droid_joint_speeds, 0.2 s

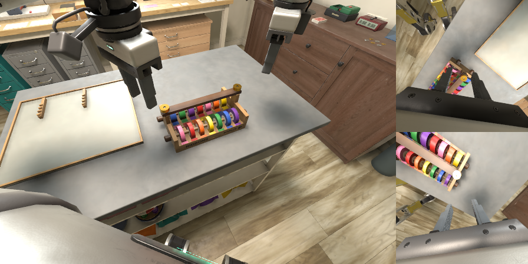R joints 111 3 -111 53 -61 88 140, 545 -25 206, 0 0 -100, 100 -8 0, 45. L joints 100 60 -79 127 -74 102 -134, 332 214 206, 0 0 -100, 39 92 0, 45. Torso joints 422. Base. Head 18 52. Camera 112 23 428, 59 19 -79, 31 -95 0

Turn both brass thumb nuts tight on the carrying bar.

done
